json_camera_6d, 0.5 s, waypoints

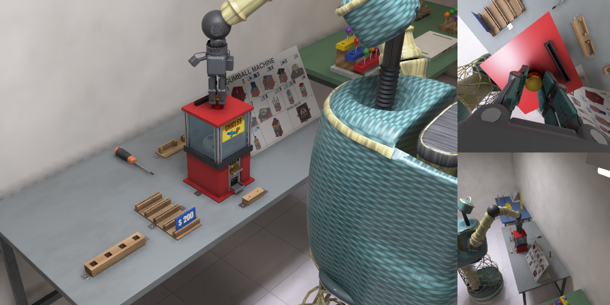R -34 -176 1828, 1 84 55, 7 -54 84, 29. Base. Camera 1191, 0 -83 -55
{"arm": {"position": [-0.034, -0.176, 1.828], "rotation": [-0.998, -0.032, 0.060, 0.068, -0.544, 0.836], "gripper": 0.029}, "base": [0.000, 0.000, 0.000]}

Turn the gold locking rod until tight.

{"arm": {"position": [-0.035, -0.177, 1.828], "rotation": [-0.315, -0.521, 0.793, 0.949, -0.181, 0.259], "gripper": 0.001}, "base": [0.000, 0.000, 0.000]}
